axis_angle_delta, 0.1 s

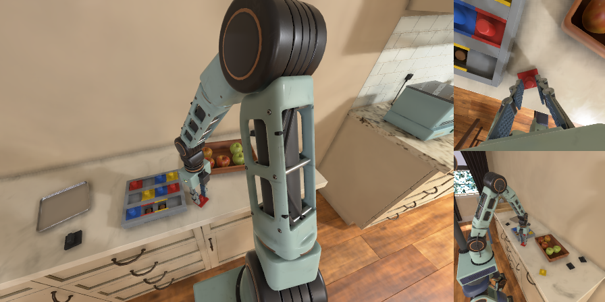R 391 99 37, 0 0 -100, 59 -81 0, 29. Base. Camera 0 110 637, 70 -22 -68, -30 -95 0

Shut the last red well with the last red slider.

position: 0.0 0.0 -0.1; gripper: 1.0
